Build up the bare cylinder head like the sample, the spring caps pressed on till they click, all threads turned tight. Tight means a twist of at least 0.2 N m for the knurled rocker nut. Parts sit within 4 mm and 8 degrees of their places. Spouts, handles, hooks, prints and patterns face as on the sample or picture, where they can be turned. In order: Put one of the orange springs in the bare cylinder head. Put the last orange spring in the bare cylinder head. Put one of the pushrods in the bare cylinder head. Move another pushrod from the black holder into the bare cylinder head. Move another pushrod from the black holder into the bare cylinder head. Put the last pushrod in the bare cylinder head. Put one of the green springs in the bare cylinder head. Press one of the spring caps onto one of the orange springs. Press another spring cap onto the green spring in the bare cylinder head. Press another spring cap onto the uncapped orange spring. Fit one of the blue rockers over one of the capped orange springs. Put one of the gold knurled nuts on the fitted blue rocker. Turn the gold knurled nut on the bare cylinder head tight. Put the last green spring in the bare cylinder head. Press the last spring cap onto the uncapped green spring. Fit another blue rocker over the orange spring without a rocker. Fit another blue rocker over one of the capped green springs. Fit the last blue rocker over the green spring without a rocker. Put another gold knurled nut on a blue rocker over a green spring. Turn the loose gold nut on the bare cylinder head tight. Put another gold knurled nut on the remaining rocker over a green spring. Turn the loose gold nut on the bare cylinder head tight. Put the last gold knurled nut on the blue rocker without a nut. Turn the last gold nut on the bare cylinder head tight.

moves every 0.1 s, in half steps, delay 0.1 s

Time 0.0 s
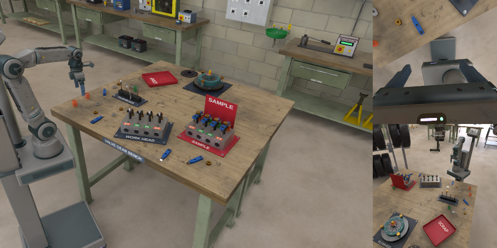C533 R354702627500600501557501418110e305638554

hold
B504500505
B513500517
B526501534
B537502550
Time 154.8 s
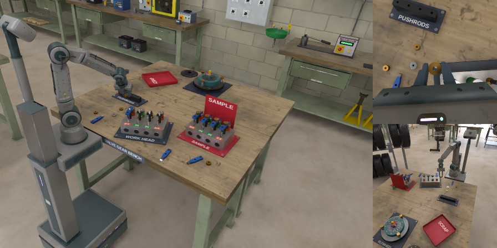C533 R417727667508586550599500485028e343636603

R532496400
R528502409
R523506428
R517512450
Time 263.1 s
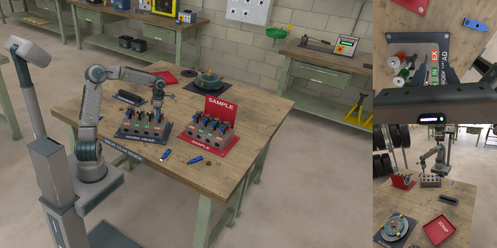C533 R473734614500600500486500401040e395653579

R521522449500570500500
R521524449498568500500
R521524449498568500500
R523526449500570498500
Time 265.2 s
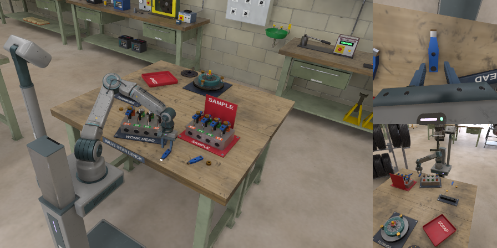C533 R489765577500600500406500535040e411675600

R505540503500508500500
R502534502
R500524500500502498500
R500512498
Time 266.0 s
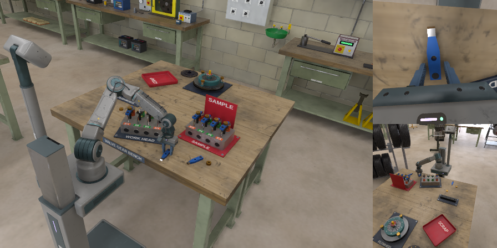C533 R490775578500600500409500542040e414680602

hold
hold
hold
R500490500
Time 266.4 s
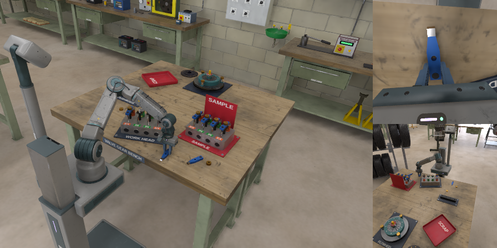C533 R490775578500600500409500542024e414679602

R500470502500498500500
R498448509500482500500e480478490
R492432520500458500500e470464481
R489430530500440502500e469454473
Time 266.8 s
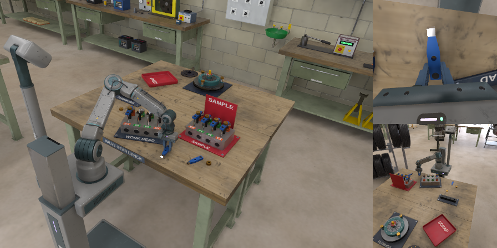C533 R490767579500600500405500532024e412677601

R488440533500432502500e472456471
R488452533500430500500
R488458535500430500500
R486462535500430502500
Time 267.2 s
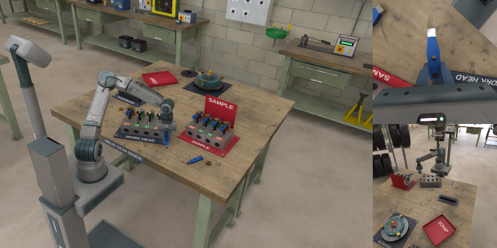C533 R487754587500600500402500482024e405667594

R488464535500430502500
R488466535500430500500e487472474
R488468535500430500500e489476476
R486470535500430502500e493476473
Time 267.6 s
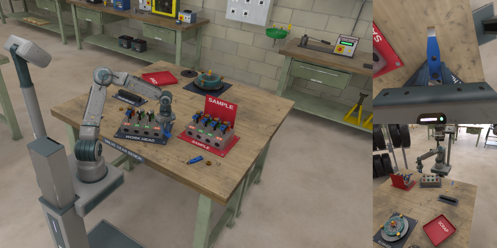C533 R484746595500600500430500429024e401658586

R488470533500430502500e495478472
R488472533500430500500
R488474535502430500500
R488474535500430502500
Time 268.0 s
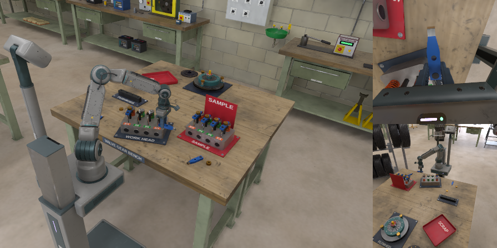C533 R481740602500600500470500405024e400655582

R488474533500430502500
R488476535500430500500
R488476535500430500500e500492488
R488476535500430500500e500494490
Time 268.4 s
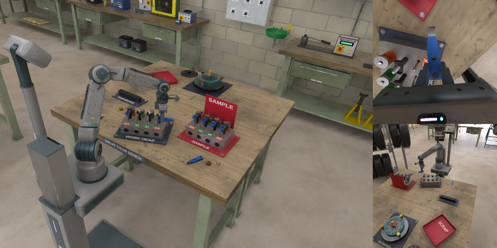C533 R479734609500600500523500403024e401651576

R486478535500430502500e504494489
R488480533500430502500e506494489
R488480533502430500500e506496491
R488482535502430500500
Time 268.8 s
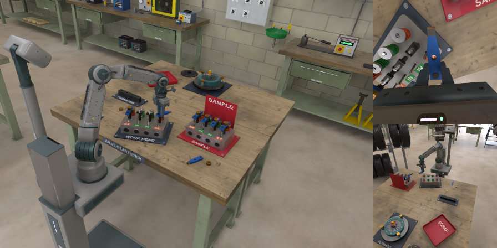C533 R476730617500600500569500428024e402650574

R486484535500430500500
R490488532500434500500
R491494528500442502500
R492506520500460502500
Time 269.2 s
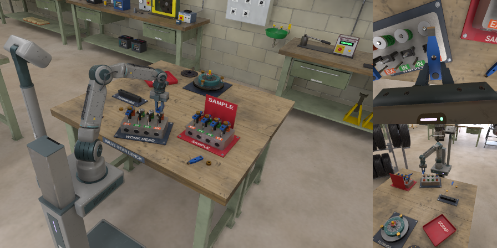C533 R473727624500600500596500471024e404650573

R496520509500482500500
R498522500
hold
R502502500
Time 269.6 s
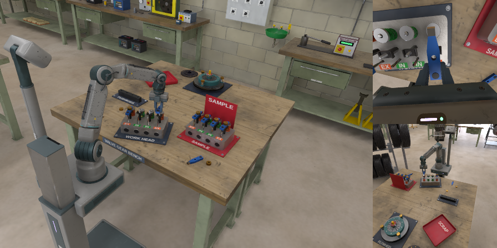C533 R472730626500600500599500484024e405650574

hold
R500500500
R500500500504500499500
R500504498508500499500
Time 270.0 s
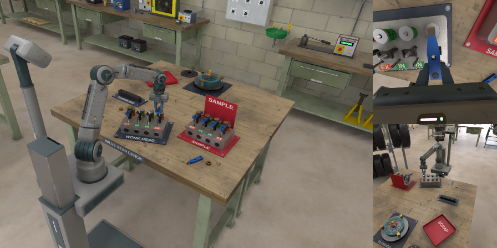C533 R472730626500600500599500484024e405650574

R500504498508500499500
R500500500506500499500
R500500500
hold
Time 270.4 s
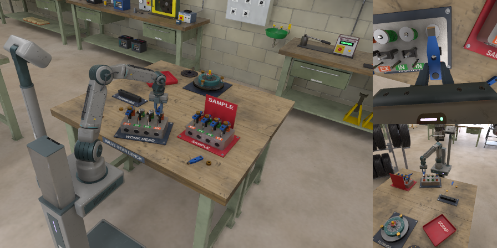C533 R472731626501600505599500484024e404649572

hold
R500508500
R500516500
R500518500
R500514500
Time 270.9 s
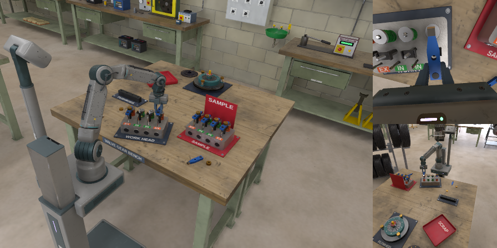C533 R472733626501600505599500484024e405649572

R500508500
hold
hold
hold
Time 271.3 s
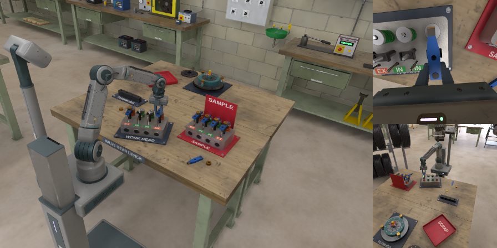C533 R472735626501600505599500484024e405650573

R500512498
R500524498
R502524500
R500516500
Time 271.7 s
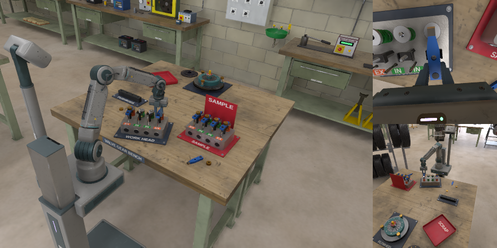C533 R472738626501600505599500484024e405650573

R500510500e496504511
R500508500
hold
hold
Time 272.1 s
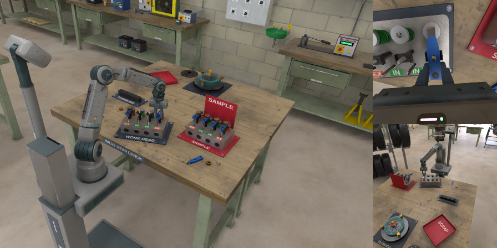C533 R473740626501600506599500484024e405651575

R500500500500500500500
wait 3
R500500500500500500511
hold
hold
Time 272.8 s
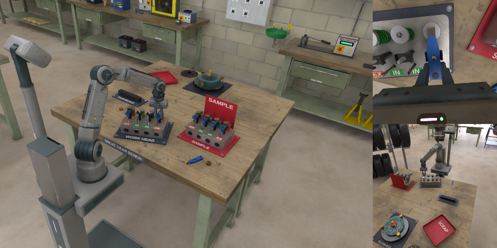C533 R473740626501600506599500484035e405651575

hold
hold
R500486500498500500500
R500470500
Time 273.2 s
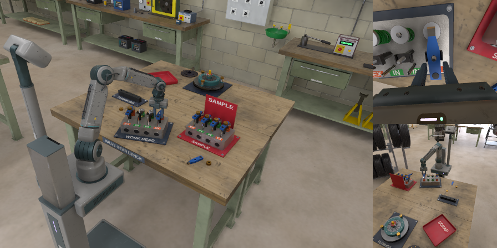C533 R472740626501600505599500484035e405651575

R500460498498500500500
R503460495498502500500
R512470488496520501500
R524484477496542501506
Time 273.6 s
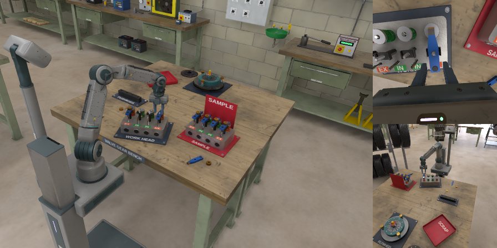C533 R473731625501600504598500482035e404649573

R533494469496558501500
R538500464498566500500
R540506462498568502500e510514521
R540508462496568503500
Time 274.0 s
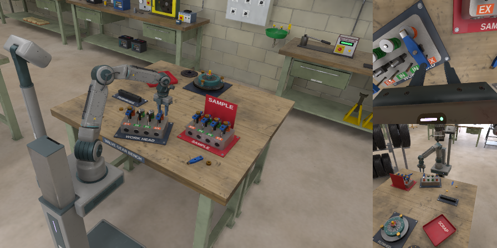C533 R480730619501600501581500441041e406651574

R540508464498566500500
R540508464500566500500
R538510462500568500500
R538512464500568500500
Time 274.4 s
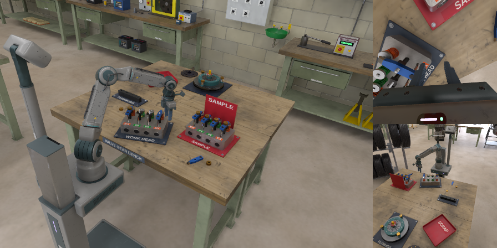C533 R489732610500600500541500409041e409654579

R538514464500568498500e517522523
R540512462500568498500e519526525
R538514464500566500500
R540514464500566500500
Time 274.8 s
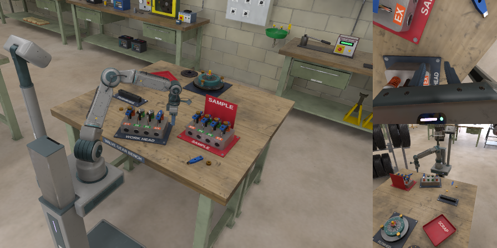C533 R498735602500600500490500400041e413659583

R540516462498568500500
R538516462498568500500
R538516464500568498500
R538518464500566498500e532532518
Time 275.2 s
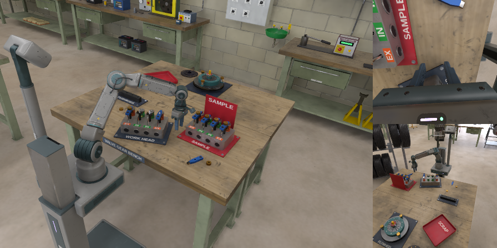C533 R506739595499600500442500418041e420664587

R540518464500566498500e534534518
R540520464500568500500e537534513
R538520464500568500500
R538520462500568498500
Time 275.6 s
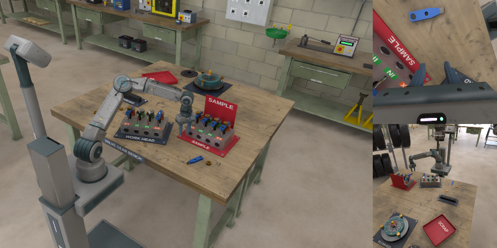C533 R515743587499600500410500457041e427671590

R538522464500566498500
R540524464500566500500
R540526464500568500500e543542502
R540528462500568498500e541542502
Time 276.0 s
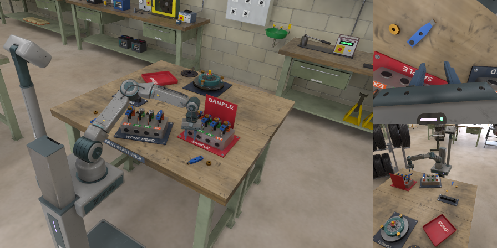C533 R525749578500600500401500514041e439681591

R538532464500566498500e542540498
R538534464500566500500e544540494
R536542465500564500500
R534548467500560498500
